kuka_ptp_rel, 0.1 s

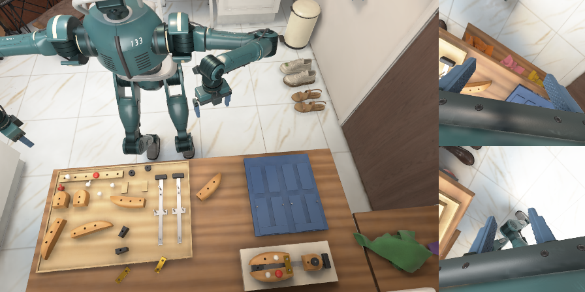R joints 99 87 -98 114 -89 91 65, 360 -419 877, 0 0 -100, -62 -79 0, 52. L joints 108 80 -85 128 -73 106 -107, 317 322 981, -1 0 -100, -38 92 0, 110. Torso joints 304. Base. Camera 884 302 1756, -46 4 -89, 6 100 2

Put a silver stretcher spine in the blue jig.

R: PTP_REL {A1 0.02, A2 -0.17, A3 0.02, A4 0.02, A5 -0.01, A6 0.09, A7 0.18}
L: PTP_REL {A1 -0.09, A2 0.12, A3 -0.07, A4 -0.14, A5 -0.11, A6 -0.07, A7 -0.27}
SET_base({forward 0.8, left 1.2, turn_left 0.22})
